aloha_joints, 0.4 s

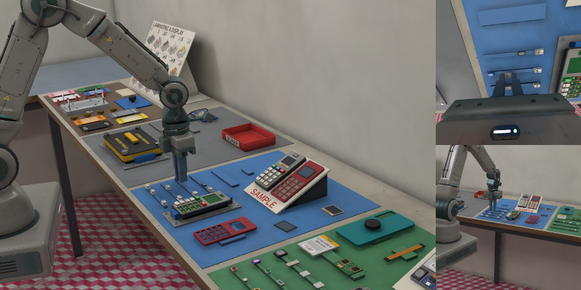R joints -17 23 -12 116 7 42 -17, 498 53 35, 0 0 -100, 30 -96 0, 13. Torso joints 410. Base. Camera 404 -1283 631, 13 92 -36, 98 -17 -7
[-0.301, 0.403, -0.218, 2.017, 0.125, 0.738, -0.293, 0.12, 0.410, 0.000, 0.000, 0.000]

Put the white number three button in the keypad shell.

[-0.162, 0.372, -0.244, 1.979, 0.120, 0.808, -0.449, 0.10, 0.410, 0.000, 0.000, 0.000]
